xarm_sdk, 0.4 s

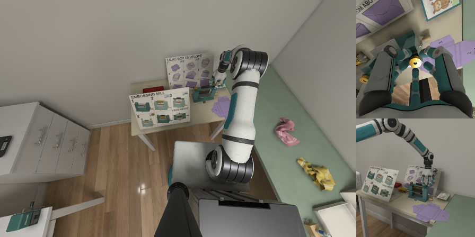R 721 -84 153, 0 0 -100, -90 -43 0, 40, tips 0 -28 146, 26 -8 147, 17 23 146, -17 23 147, -27 -9 146. Base. Camera 6 190 921, 44 3 -90, 6 -100 0
arm.set_servo_cartesian([721.2, -83.8, 152.7, -179.9, 0.0, -64.7])
arm.set_gripper_position(216)
arm.move_thumb(0.0, -27.9, 146.5)
arm.move_index(26.3, -8.2, 146.5)
arm.move_middle(16.5, 22.6, 146.2)
arm.move_ring(-17.0, 22.7, 146.7)
arm.move_little(-26.6, -8.6, 146.4)
base.move(0.0, 0.0, 0.0)

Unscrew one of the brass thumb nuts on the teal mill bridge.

arm.set_servo_cartesian([721.0, -83.5, 152.4, -180.0, 0.0, -83.9])
arm.set_gripper_position(124)
arm.move_thumb(0.0, -20.2, 146.5)
arm.move_index(18.7, -6.2, 146.5)
arm.move_middle(11.6, 16.0, 146.2)
arm.move_ring(-11.8, 16.5, 146.7)
arm.move_little(-20.0, -6.0, 146.4)
